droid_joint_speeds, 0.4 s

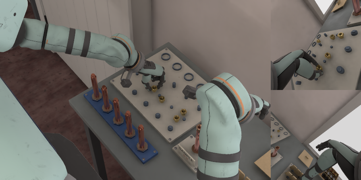R joints 31 13 -18 121 62 -142 86, 449 -130 269, 0 0 -100, 100 0 0, 81, tips 13 -10 103, 18 89 104, 3 90 105. L joints 32 43 -54 79 50 -42 35, 500 227 15, 0 0 -100, -93 37 0, 5, tips 13 -26 104, 13 -52 105, 5 -37 57. Torso joints 377. Base. Camera 2 -404 998, 35 52 -78, 80 -61 -4

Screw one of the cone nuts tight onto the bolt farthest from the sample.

[0.00, 0.00, 0.00, 0.00, 0.00, 0.00, 0.00, 0.00, 0.000, 0.000, 0.000, 0.000, 0.000, 0.000, 0.000, 0.000, 0.000, -0.06, 0.10, 0.12, 0.29, -0.06, -0.27, 0.30, 1.00, 0.000, 0.000, 0.000, 0.000, 0.000, 0.000, 0.000, 0.000, -0.003, 0.000, 0.000, 0.000, 0.000]
